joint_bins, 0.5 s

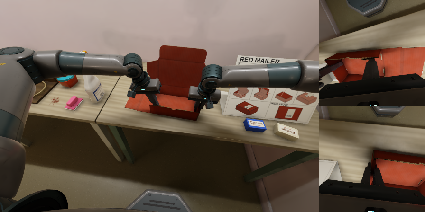R joints 91 34 -105 113 -107 76 -91, 589 -144 807, 21 -3 -98, 10 99 0, 8. L joints 88 37 -97 113 -99 64 -110, 575 74 837, 13 -31 -94, 15 95 -29, 0. Torso joints 629. Base. Camera 131 9 1350, 65 7 -76, 11 -99 0

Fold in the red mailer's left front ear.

128 128 128 128 128 128 128 0 138 143 119 117 141 157 103 0 128 128 128 128
